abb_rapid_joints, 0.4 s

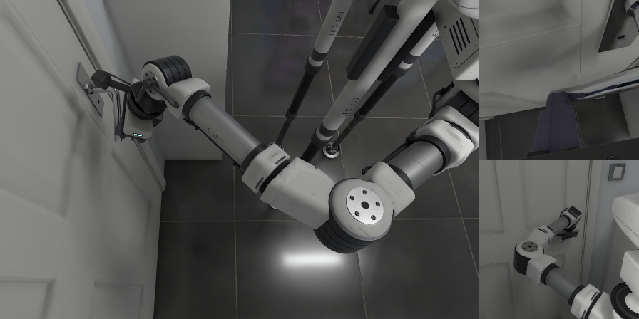R joints 48 99 92 88 107 67 -53, 220 -685 978, 2 -55 -83, -100 -2 -1, 0. Torso joints 632. Camera 544 -482 1622, -37 7 -93, 2 100 7
MoveAbsJ [48.2,99.1,91.8,88.2,107.2,66.9,-52.6], vmax, fine, tool0;
g_MoveTo 0.0;
Set_torso [632.0];

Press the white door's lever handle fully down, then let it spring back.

MoveAbsJ [47.4,100.1,90.5,87.6,104.8,68.0,-50.2], vmax, fine, tool0;
